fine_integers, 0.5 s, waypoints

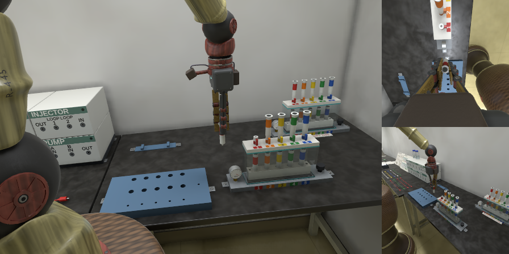R 343 -440 1022, 2 0 -100, -96 29 -1, 14. Base. Camera -278 -142 1352, 86 -28 -43, -35 -93 -9
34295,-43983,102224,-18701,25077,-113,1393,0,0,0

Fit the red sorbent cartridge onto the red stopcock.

32059,-52733,106695,-18756,25142,-95,683,-11,-19,-1
